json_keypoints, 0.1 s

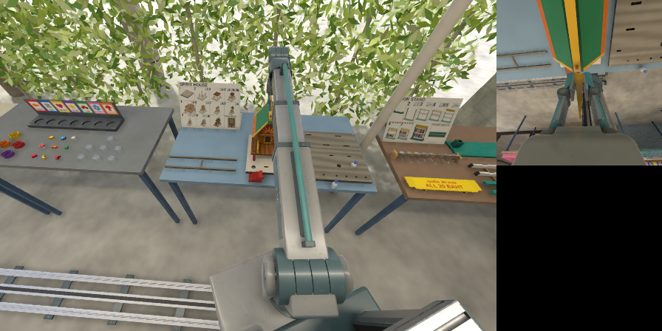R 723 -236 353, 0 0 -100, -46 -89 0, 14. Base. Camera 25 144 909, 58 -21 -79, -34 -94 0
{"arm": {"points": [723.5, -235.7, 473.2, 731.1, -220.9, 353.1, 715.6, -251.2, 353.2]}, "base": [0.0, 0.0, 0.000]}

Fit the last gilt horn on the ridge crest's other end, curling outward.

{"arm": {"points": [727.0, -231.7, 457.2, 731.1, -223.0, 337.1, 722.8, -241.2, 337.2]}, "base": [0.1, 0.2, 0.000]}
